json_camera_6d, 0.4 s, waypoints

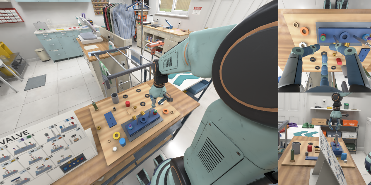R 105 67 589, 1 72 70, -100 4 -3, 30, tips 0 -23 146, 20 12 146, -20 12 146. Base. Camera 634, 0 -72 -69
{"arm": {"position": [0.105, 0.067, 0.589], "rotation": [0.051, 0.695, -0.717, -0.999, 0.041, -0.032], "gripper": 0.030, "thumb": [0.000, -0.023, 0.146], "index": [0.020, 0.012, 0.146], "middle": [-0.020, 0.012, 0.146]}, "base": [0.000, 0.000, 0.000]}

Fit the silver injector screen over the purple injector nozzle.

{"arm": {"position": [0.025, 0.060, 0.611], "rotation": [0.052, 0.690, -0.722, -0.999, 0.044, -0.031], "gripper": 0.031, "thumb": [0.000, -0.023, 0.146], "index": [0.019, 0.011, 0.146], "middle": [-0.021, 0.012, 0.146]}, "base": [0.000, 0.000, 0.000]}
